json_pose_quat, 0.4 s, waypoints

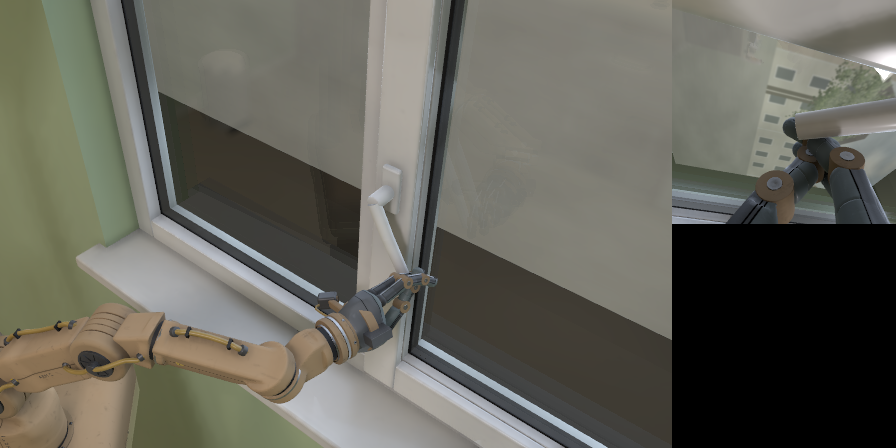R 638 -37 1362, 87 49 3, -18 25 95, 0, tips 0 29 113, 10 6 126, -10 12 126. Camera 450 -661 1997, 9 77 -63, 99 -10 1
{"arm": {"position": [0.638, -0.037, 1.362], "rotation": [0.455, 0.255, 0.647, 0.557], "gripper": 0.000, "thumb": [0.000, 0.029, 0.113], "index": [0.010, 0.006, 0.126], "middle": [-0.010, 0.012, 0.126]}}

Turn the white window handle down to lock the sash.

{"arm": {"position": [0.614, -0.001, 1.344], "rotation": [0.344, 0.296, 0.650, 0.610], "thumb": [0.000, 0.027, 0.114], "index": [0.010, -0.008, 0.121], "middle": [-0.010, 0.011, 0.126]}}
